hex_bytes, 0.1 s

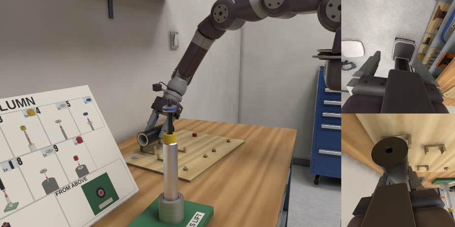R -57 286 962, -43 81 -39, 82 17 -55, 49. L 583 124 270, 0 100 0, -90 0 44, 94. Base. Camera 356, 0 22 98, 100 2 0

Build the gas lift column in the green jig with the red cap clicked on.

76A83879A7C48617569557FD7FC800800800800000800800800
